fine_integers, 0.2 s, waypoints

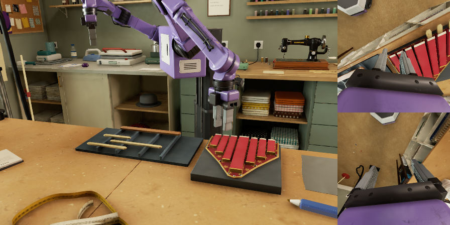R 487 41 314, 0 0 -100, 0 100 0, 94. L 87 659 67, 0 1 -100, -32 95 1, 36. Camera 455 1491 408, -21 -93 -31, -97 23 -3
48710,4113,31418,-4,-31406,1,9400,8657,65930,6687,-5149,30968,86,3588

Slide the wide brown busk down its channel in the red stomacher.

48713,4098,31423,-8,-31405,-7,9400,11464,64571,6555,-2168,31312,9,3588
